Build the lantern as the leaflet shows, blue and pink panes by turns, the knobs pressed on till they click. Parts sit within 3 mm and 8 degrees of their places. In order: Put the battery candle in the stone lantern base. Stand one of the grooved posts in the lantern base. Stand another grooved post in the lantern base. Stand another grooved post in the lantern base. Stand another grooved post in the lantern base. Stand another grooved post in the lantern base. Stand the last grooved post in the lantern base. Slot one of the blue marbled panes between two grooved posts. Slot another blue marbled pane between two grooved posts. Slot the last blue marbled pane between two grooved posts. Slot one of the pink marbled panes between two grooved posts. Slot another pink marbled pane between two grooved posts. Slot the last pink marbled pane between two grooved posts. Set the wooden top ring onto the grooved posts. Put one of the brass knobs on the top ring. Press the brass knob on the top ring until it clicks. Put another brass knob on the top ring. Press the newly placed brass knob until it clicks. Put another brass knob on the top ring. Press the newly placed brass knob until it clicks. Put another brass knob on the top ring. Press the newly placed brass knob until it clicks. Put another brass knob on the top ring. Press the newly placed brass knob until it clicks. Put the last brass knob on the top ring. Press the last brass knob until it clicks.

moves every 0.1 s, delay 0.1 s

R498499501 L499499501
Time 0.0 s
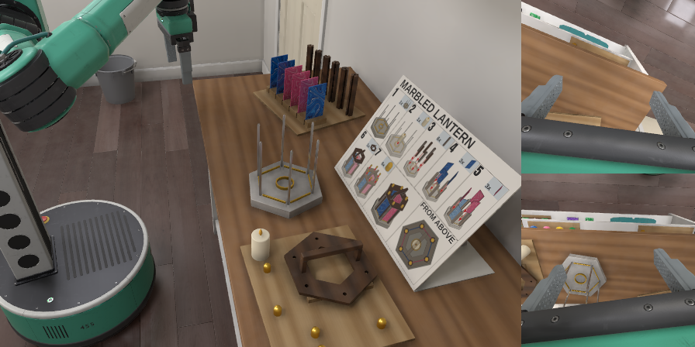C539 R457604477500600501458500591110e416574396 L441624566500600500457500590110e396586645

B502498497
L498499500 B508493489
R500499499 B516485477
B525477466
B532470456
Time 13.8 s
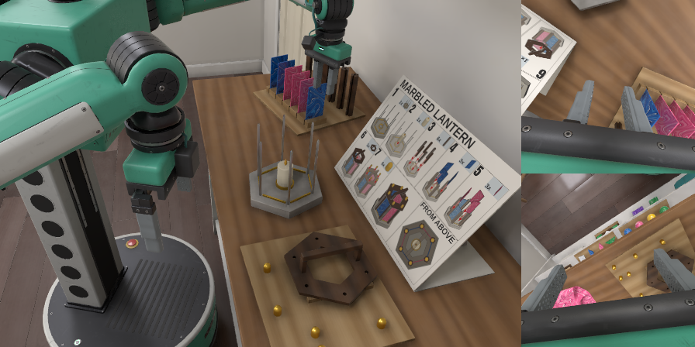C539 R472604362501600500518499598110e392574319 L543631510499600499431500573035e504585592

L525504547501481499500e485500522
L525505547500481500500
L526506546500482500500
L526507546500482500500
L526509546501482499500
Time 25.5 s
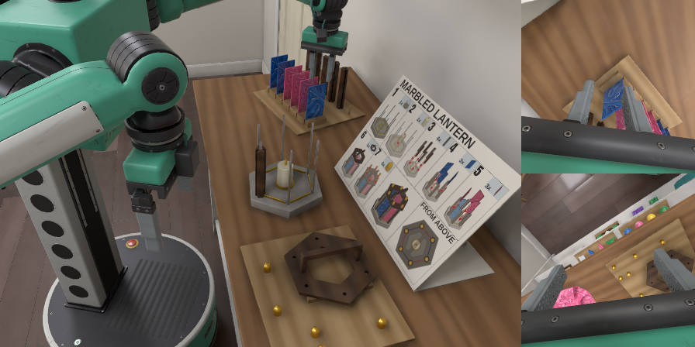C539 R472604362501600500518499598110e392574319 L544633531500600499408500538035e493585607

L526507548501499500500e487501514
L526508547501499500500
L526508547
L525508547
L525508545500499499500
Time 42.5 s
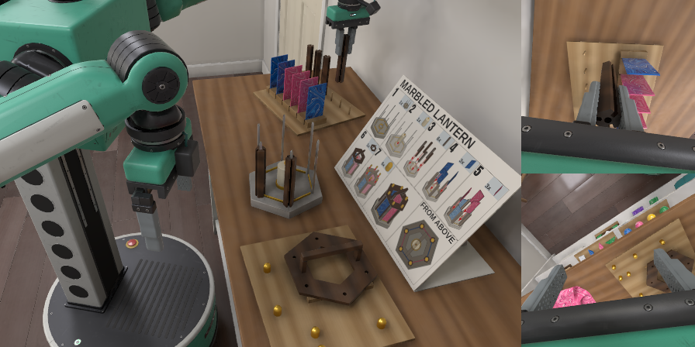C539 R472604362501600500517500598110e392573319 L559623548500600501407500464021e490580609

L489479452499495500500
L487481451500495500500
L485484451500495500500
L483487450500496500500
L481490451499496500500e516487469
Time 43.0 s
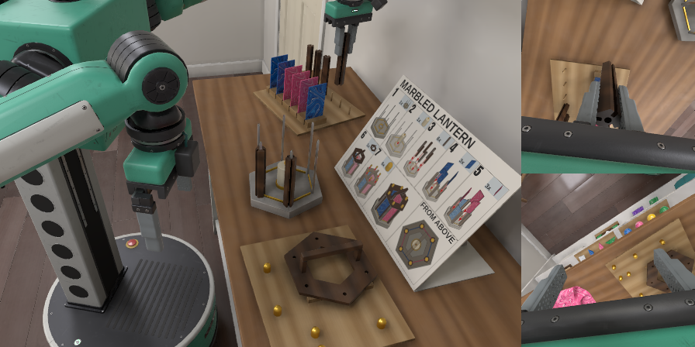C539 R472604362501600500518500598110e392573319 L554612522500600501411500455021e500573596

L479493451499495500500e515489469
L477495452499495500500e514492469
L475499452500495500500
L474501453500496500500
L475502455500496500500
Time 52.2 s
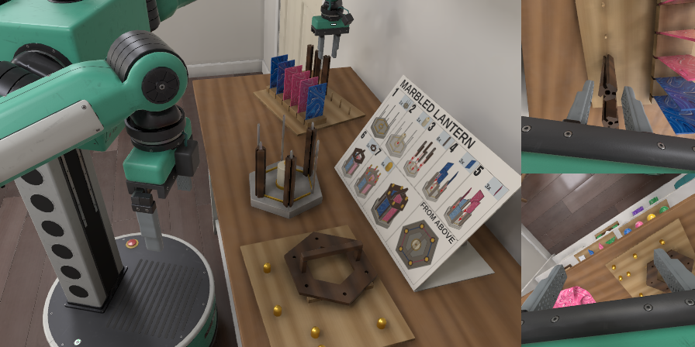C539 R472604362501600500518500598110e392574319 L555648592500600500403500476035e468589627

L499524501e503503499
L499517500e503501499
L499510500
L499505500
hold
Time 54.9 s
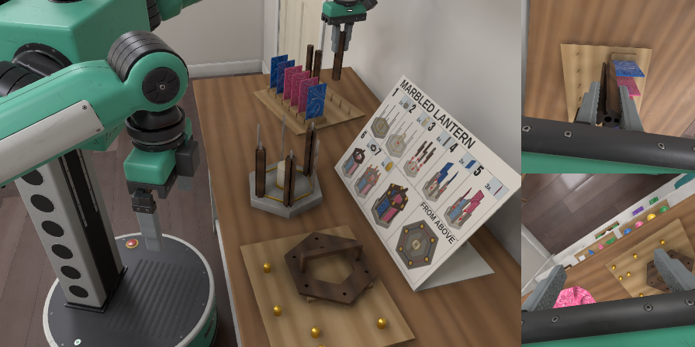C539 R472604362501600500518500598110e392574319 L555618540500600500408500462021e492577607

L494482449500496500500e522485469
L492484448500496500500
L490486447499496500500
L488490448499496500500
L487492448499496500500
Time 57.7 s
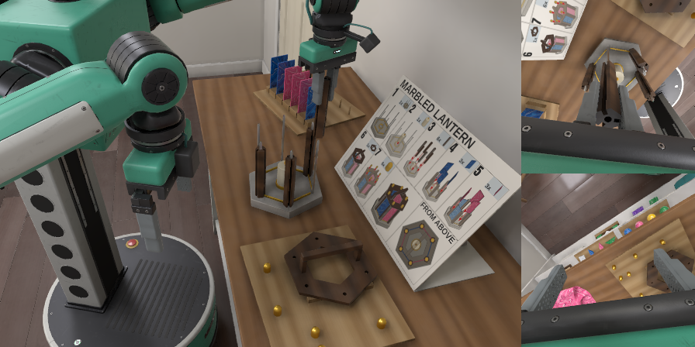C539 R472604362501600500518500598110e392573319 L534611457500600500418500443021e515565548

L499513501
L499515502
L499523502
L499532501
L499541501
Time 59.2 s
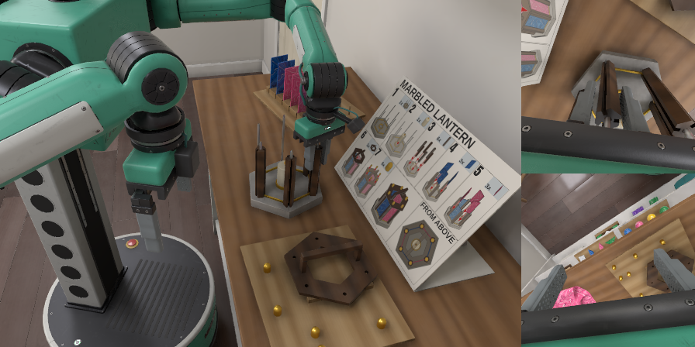C539 R472604362501600500518499598110e392573319 L535654457500600500418500443030e518586547

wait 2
L499489501
L500478501
L500464501
L499454502
L499446503
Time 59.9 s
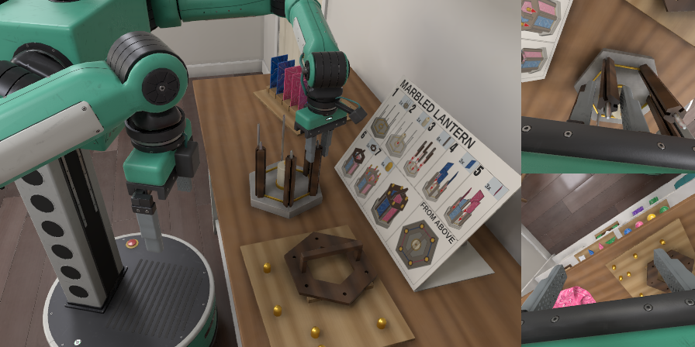C539 R472604362501600500518500598110e392573319 L535645457500600500418500443030e518582548

L500447508500499500505
L502465526
L504485546
L505497558500499500500
L505499559e488501550
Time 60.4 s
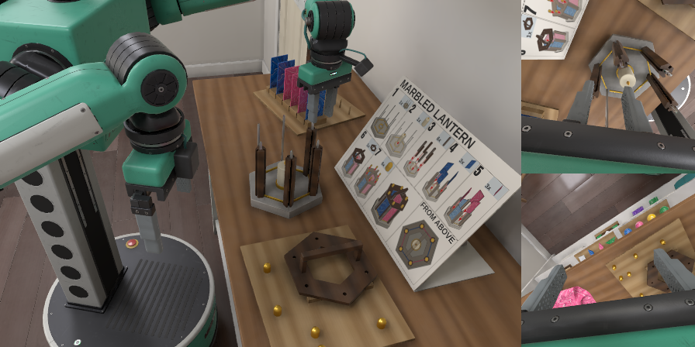C539 R472604362501600501517499598110e392573319 L536625470500600500419500442035e514573564

L505500557e485501549
L505499556e483502547
L505499557500499500500
L505500558
L505502559
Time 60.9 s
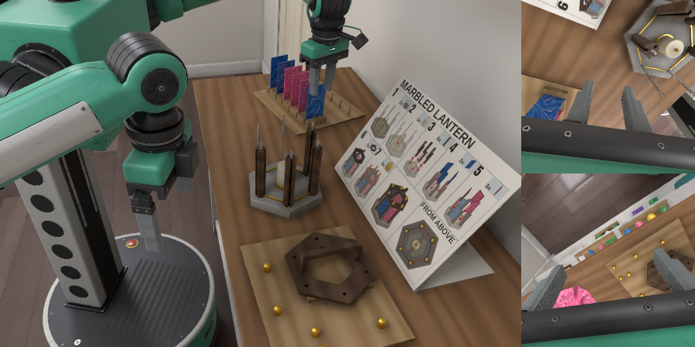C539 R472604362501600501518499598110e392573319 L539625500500600499419500441035e504575590

L505502558501499500500
L505503557
L505504556e473506535
L505505556500499500500e473505531
L505505557
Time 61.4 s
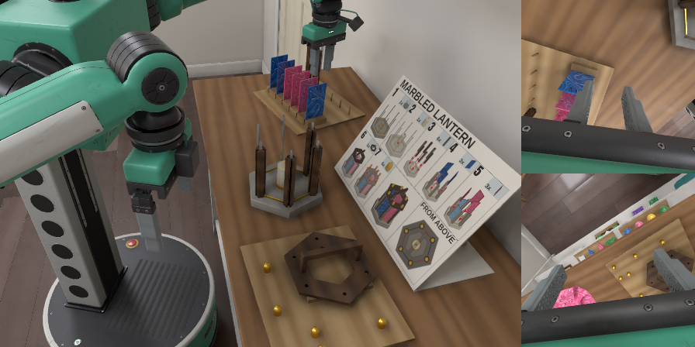C539 R472604362501600500518499598110e392573319 L541627527500600500420500440035e493578606

L505506557
L505507557501499500500
L505508556
L505509556
L505510555500499500500
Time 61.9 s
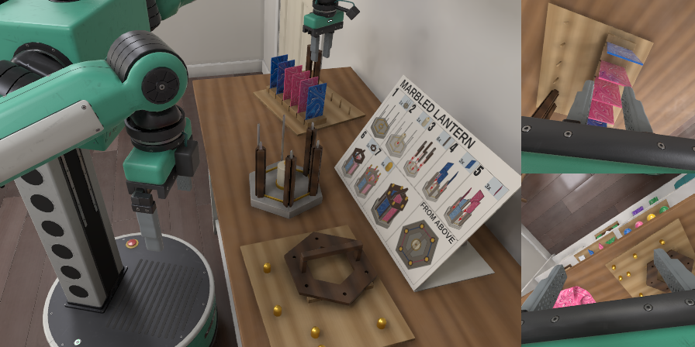C539 R472604362501600500518500598110e392573319 L544631557500600500421500439035e477583621

L505510556e478504514
L505510556
L505510555501499500500
L504510552
L504509549
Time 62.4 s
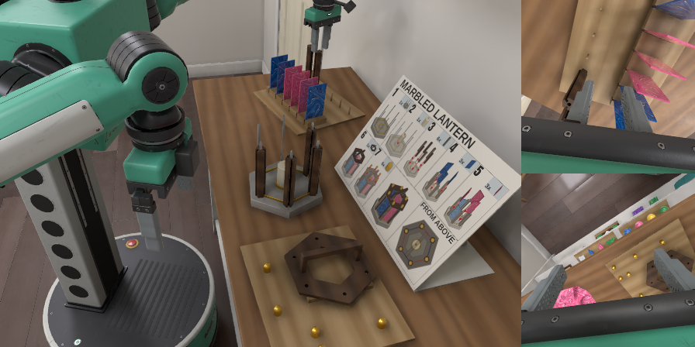C539 R472604362501600500518500598110e392573319 L547637589500600500422500438035e463587630

L503506537
L501504524500499500500
L500501511
hold
hold
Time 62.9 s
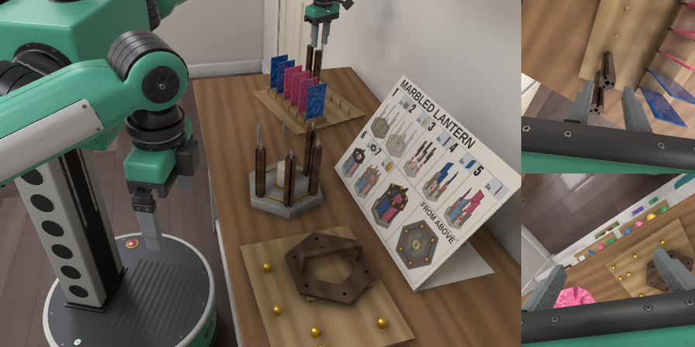C539 R472604362501600500518500598110e392573319 L548640604500600500422499437035e460588631

L499499500
L499500500
L499506500
L499513500
L499523500
L499530500
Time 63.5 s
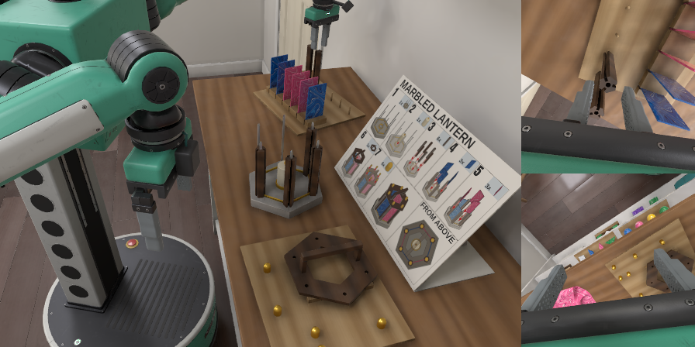C539 R472604362501600500517500598110e392573319 L548643604500600500422500437035e460588631

L499530500
L499524500e503502498
L499516500e503500498
L499510500e503500498
L499505499
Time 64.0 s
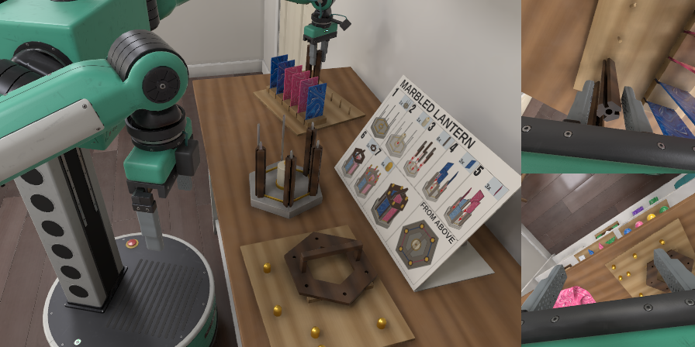C539 R472604362501600500518500598110e392573319 L549657604500600500422500437035e461590631

hold
L499499500
L499499500500500500464
hold
hold
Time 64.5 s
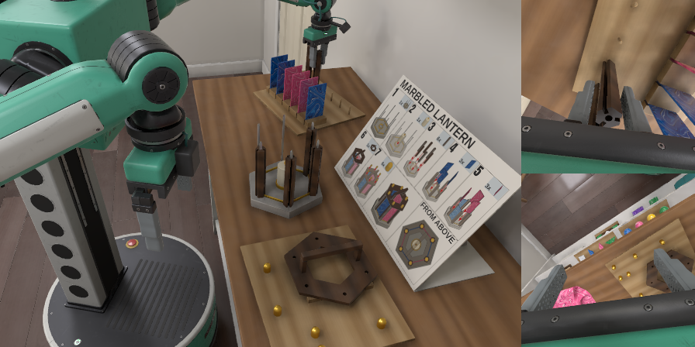C539 R472604362501600500518500598110e392573319 L549658604500600500422500437021e461590631

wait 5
L499499499
hold
hold
hold
L499490499
L499479499
L499465496
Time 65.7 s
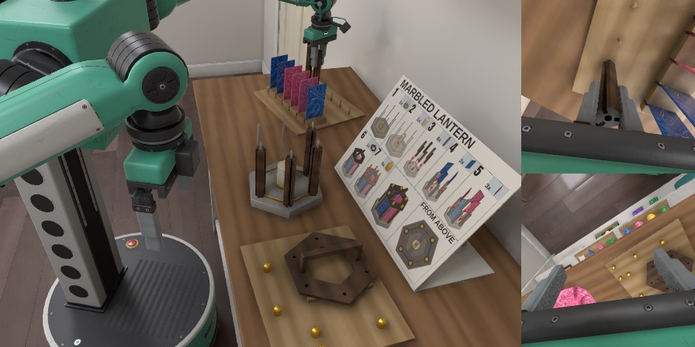C539 R472604362501600500518500598110e392573319 L549657604500600500422500437021e461590631

L500456490
L501455476499501500500
L501460465500501500500
L500463458e518489490
L499465456500501500500e520486488
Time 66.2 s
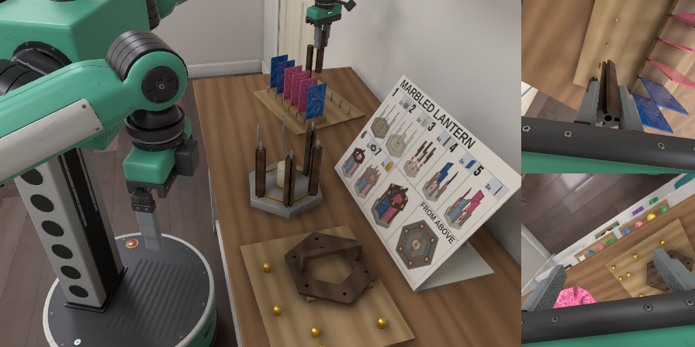C539 R472604362501600500518500598110e392573319 L549637595500600500422500438021e463587630

L497466454
L495469453
L493472452500501500500
L491476450
L488479450
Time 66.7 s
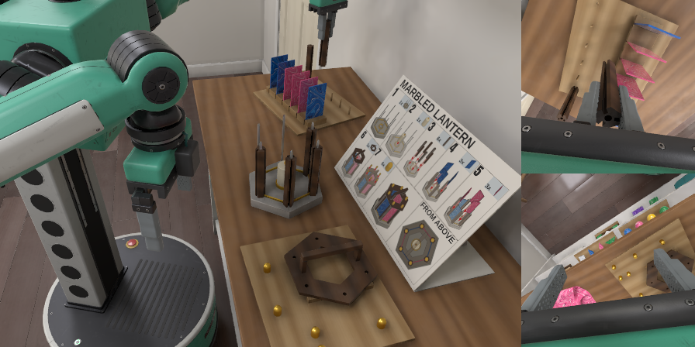C539 R472604362501600500518500598110e392573319 L548620570500600500421500439021e473580623

L486482449499501500500e521488482
L484485449e521485480
L482488449500501500500
L480492449
L478495448500501501500
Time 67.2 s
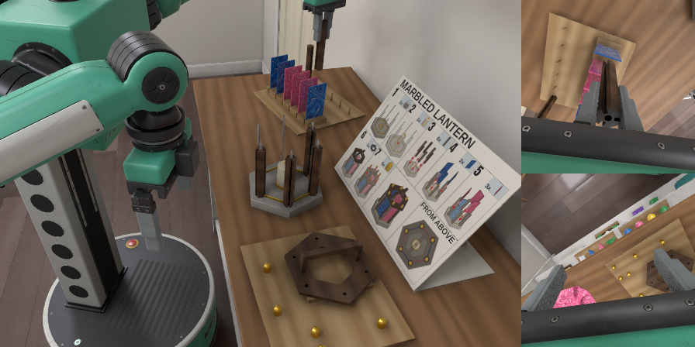C539 R472604362501600500518500598110e392573319 L541612543500600501420500440021e484574614

L477498449499501501500
L477499450499501500500e521490473
L477499450
L476498450500501500500
L476499450
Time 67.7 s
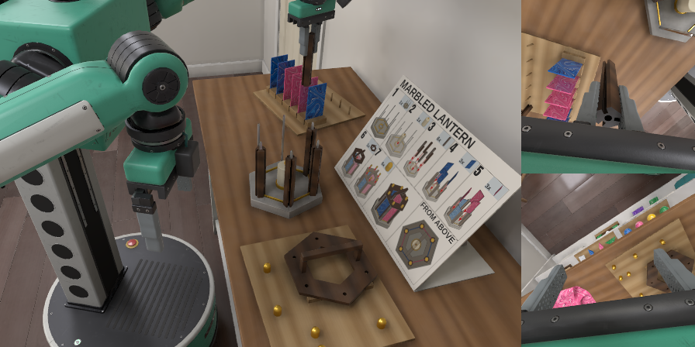C539 R472604362501600500518500598110e392573319 L529610513500600501419500441021e498568597

L476499450
L477499452499501500500e519491461
L479499457e515489463
L484499468
L489499479
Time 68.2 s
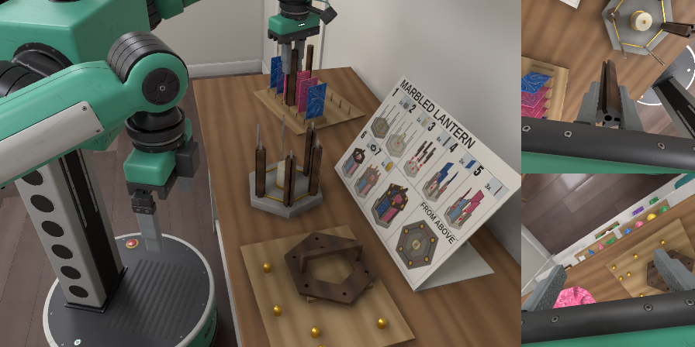C539 R472604362501600500518500598110e392573319 L518610490500600501418500442021e506564581

L494499490
hold
hold
hold
hold
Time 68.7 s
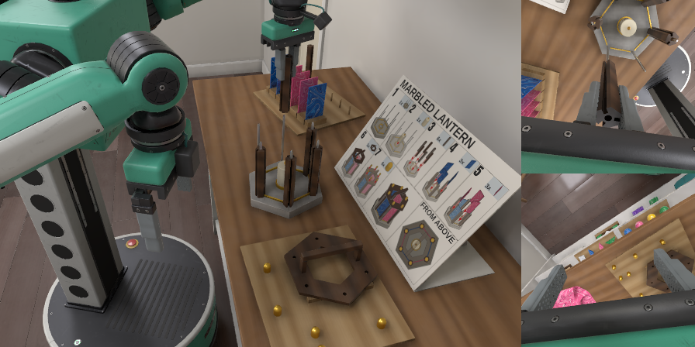C539 R472604362501600500517500598110e392573319 L516610484500600500418500442021e508563575

hold
L500500502
L500500503
hold
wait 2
L498504501
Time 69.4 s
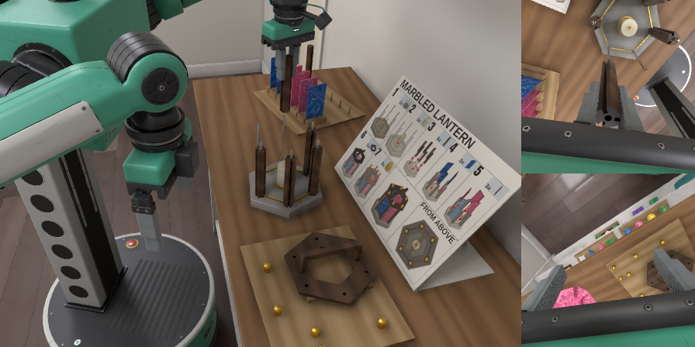C539 R472604362501600500518500598110e392573319 L516610484500600500418500442021e508563576

L498510501
L499513502
L499515502
L499522501
L499531501
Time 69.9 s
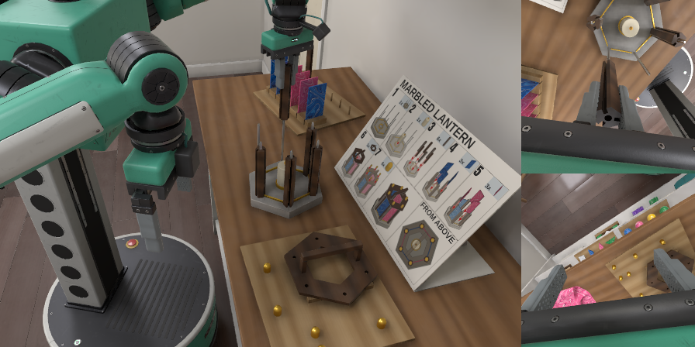C539 R472604362501600500518500598110e392573319 L516619484500600501418500442021e509567576

L499541502
L499546502e505523499
L499548502e504521500
L499547502
L498540502
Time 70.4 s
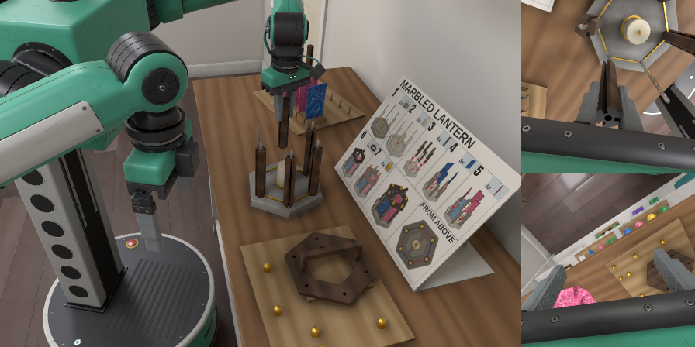C539 R472604362501600500518500598110e392573319 L516640484500600501418500442021e511576576

L498531501
L499521501
L499513501500501501510
L498505501500501501509
L499501501500500500500
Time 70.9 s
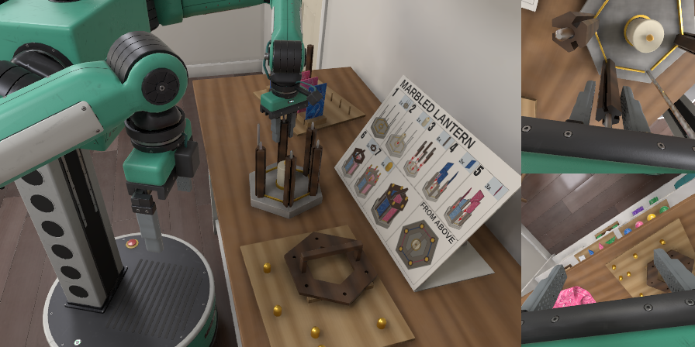C539 R472604362501600500518500598110e392573319 L516653484499600501418500443030e512584575

hold
hold
hold
L499490501
L499479501
L500464501
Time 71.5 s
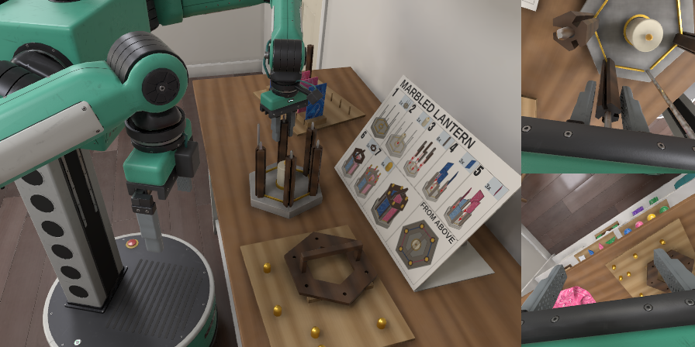C539 R472604362501600500518500598110e392573319 L516650484500600501418500443030e512582576

L499454502
L500447502e495471502
L500448507500499500505
L504465525500497500500
L509485544500495500500
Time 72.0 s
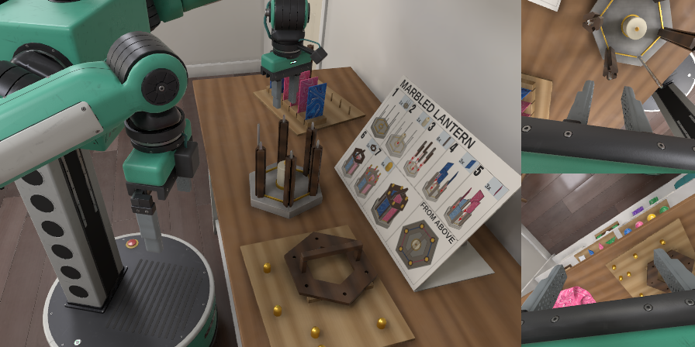C539 R472604361501600500518499598110e392573319 L516627486500600500419500442035e509572577

L512496555500495500500
L511499557500495500500
L511500556500495500500
L511500555501495500500e470508542
L511500555501495500500e469507538
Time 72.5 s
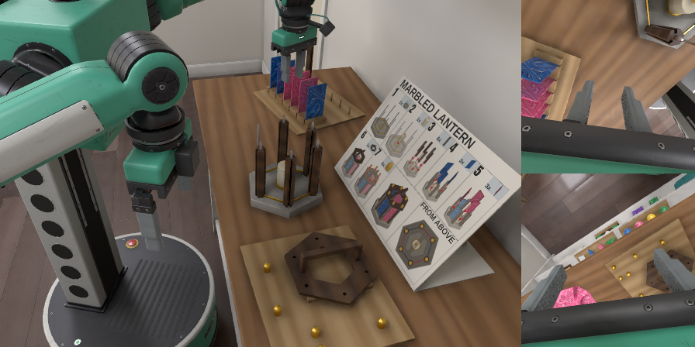C539 R472604362501600500518499598110e392573319 L522625514500600500424500435035e497574601

L511501555500495500500e468508535
L511503556500495500500e468508531
L511503556501495500500
L511504555501495500500
L511505555500495500500
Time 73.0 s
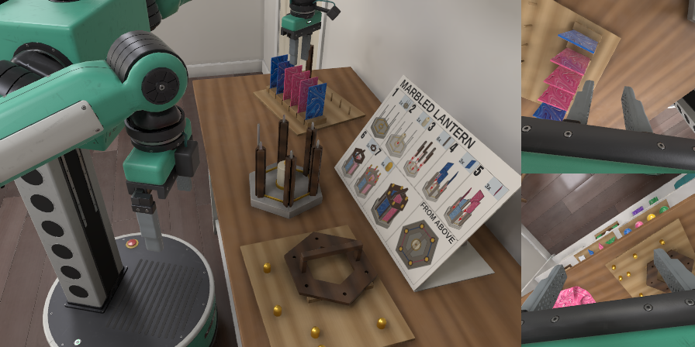C539 R472604362501600500518500598110e392573319 L529627546499600500431500427035e476580622

L511506555500495500500
L511507555501495499500
L511508554501496499500
L511509554500495500500
L510510554500495500500
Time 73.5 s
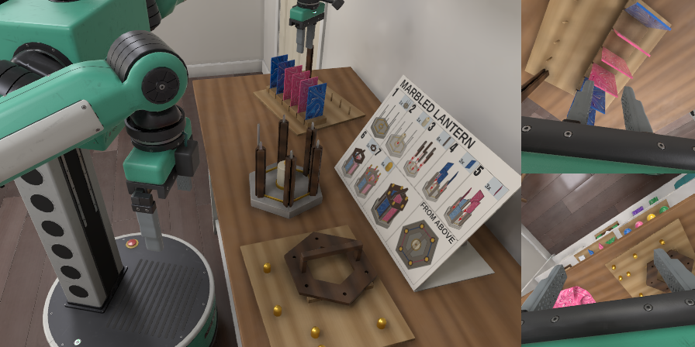C539 R472604362501600500518500598110e392573319 L535631575500600499438499422035e461585631

L511511554501495500500
L511511554501495499500
L511511553500495499500e488502504
L510510550500495499500e491500503
L509509546501496500500
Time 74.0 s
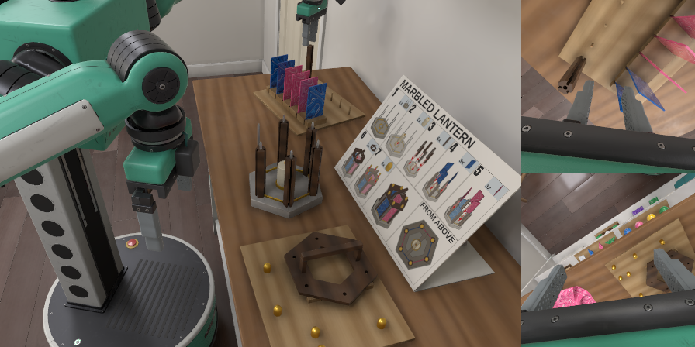C539 R472604362501600500518500598110e392573319 L540637601500600499445499417035e454588634

L507507536501497500500
L504504524
L502501511500499499500
hold
hold
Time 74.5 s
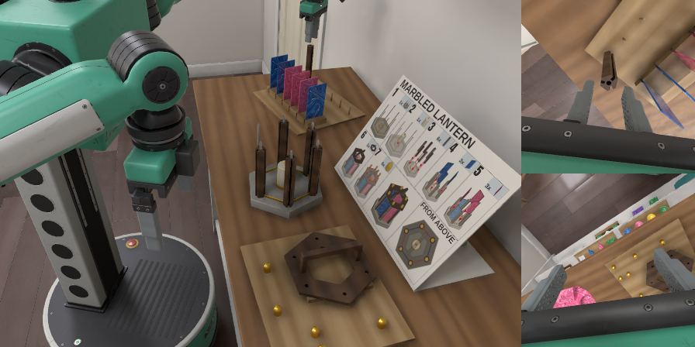C539 R472604362501600500518500598110e392573319 L543640615500600499448499414035e452588635

hold
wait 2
L499499499
L499499498
hold
hold
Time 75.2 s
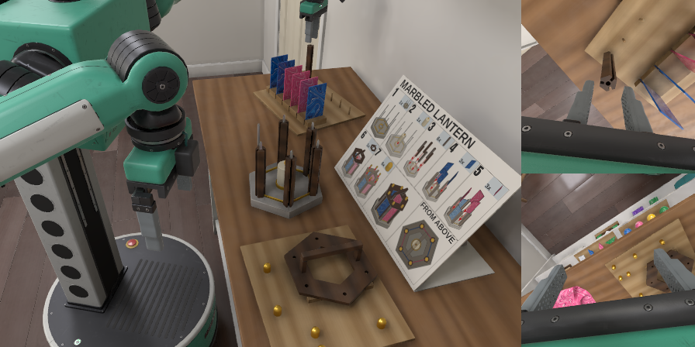C539 R472604362501600500518500598110e392573319 L543640614500600500448500414035e452588635

hold
L498505500
L498513500
L499524500
L499530500
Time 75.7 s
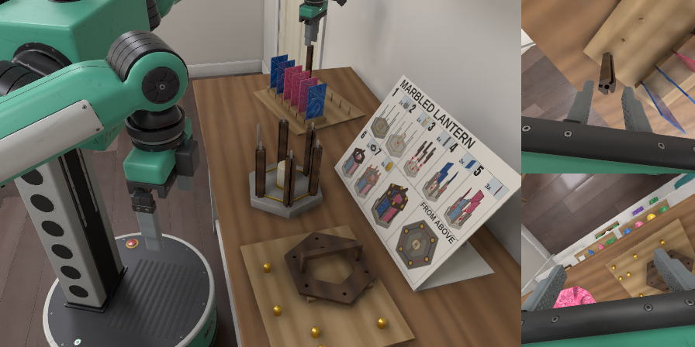C539 R472604362501600500518500598110e392573319 L543644614500600500448500414035e452589635

L499530501
L499524501
L499517500
L499510499
L499504499
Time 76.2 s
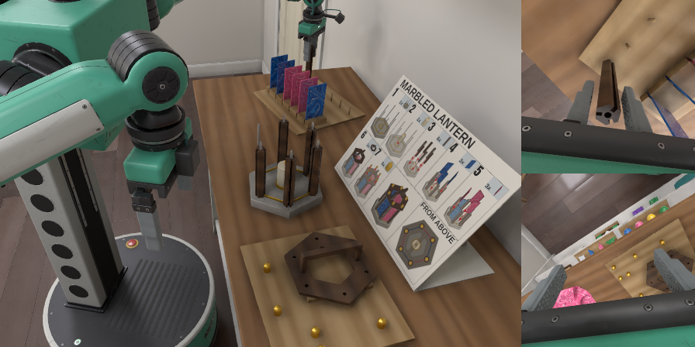C539 R472604362501600500518500598110e392573319 L543658614500600500448500414035e453591634

hold
hold
L499499500500500500464
hold
hold
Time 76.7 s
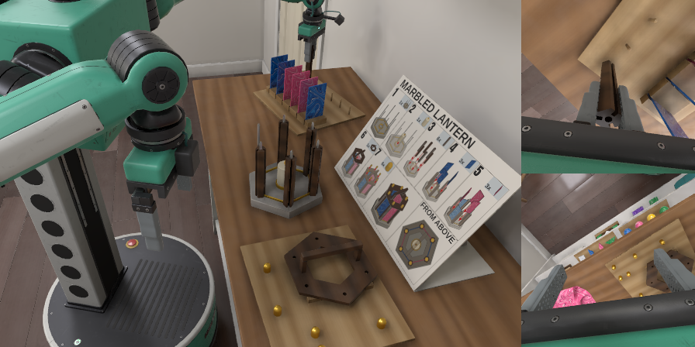C539 R472604362501600500518500598110e392573319 L543658614500600500448500414021e453591634

hold
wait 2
L499490500
L499479499
L499465496500501500500
L499457491
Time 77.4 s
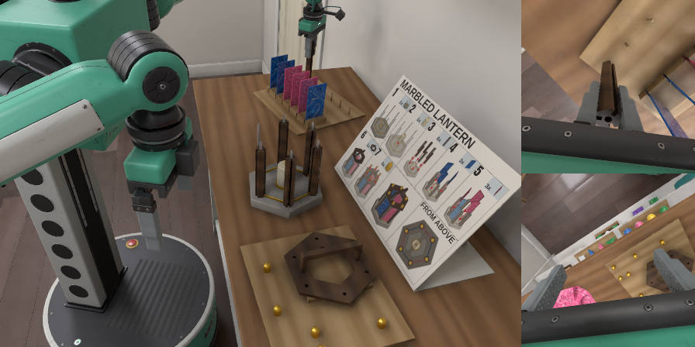C539 R472604362501600500518500598110e392573319 L543653614500600500448500415021e452590635

L498457476500503500500
L498463462500504500500e512490494
L498466455500504500500
L498467454500504500500
L496469454500504501500
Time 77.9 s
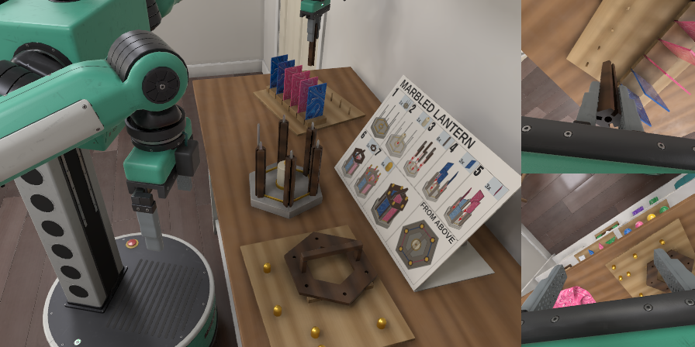C539 R472604362501600500518500598110e392573319 L542632598501600500443500418021e456586633

L495470453500504501500
L493473452500504500500
L491475451500504500500
L488478450499504500500
L487481449499504500500e521486486
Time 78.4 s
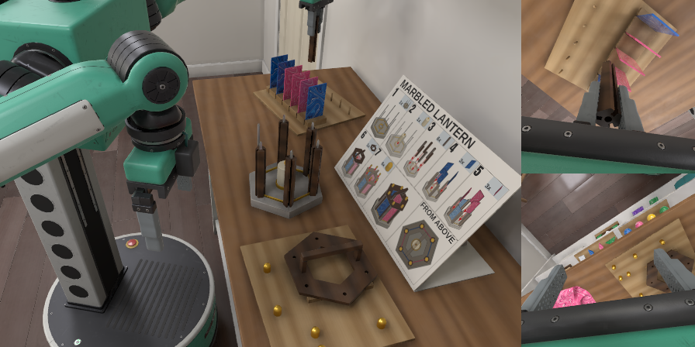C539 R472604362501600500518500598110e392573319 L539617570500600500437500423021e468581627

L485484449500505500500
L484486449500505500500
L481490449499504500500
L480493449499504501500
L479496450500504501500e524488478
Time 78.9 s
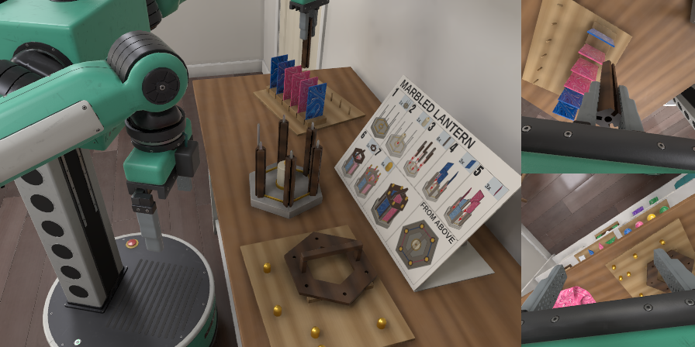C539 R472604362501600500518500598110e392573319 L530611542500600500431500428021e480575618

L477498449500504500500e524487476
L476498449499504500500e524487474
L476498450499504500500
L477499451499504500500
L477500450500504500500
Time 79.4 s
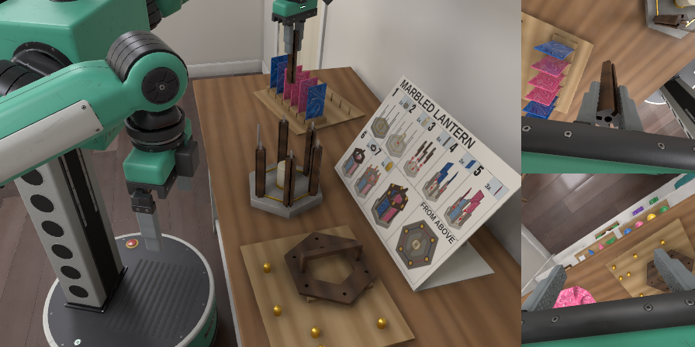C539 R472604362501600500518500598110e392573319 L519611515500600500425500433021e493568603

L476499450500504500500e525487460
L476499450499504500500e523487458
L476499450499504500500e522488456
L477499451499504500500e521491452
L478499453499504500500e517490453
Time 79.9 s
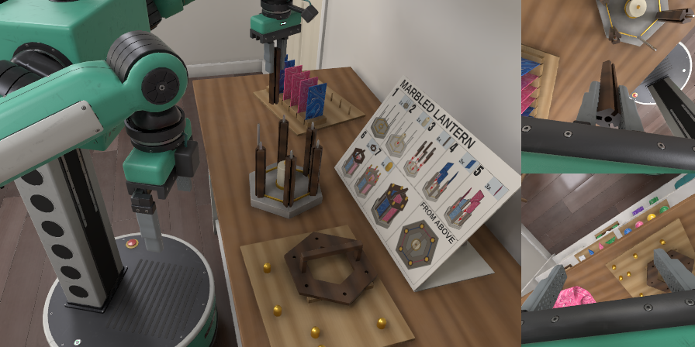C539 R472604362501600500518500598110e392573319 L508611491500600501421501438021e503562585

L480499457499504501500
L484499468
L489499480500502500500
L494499491
hold
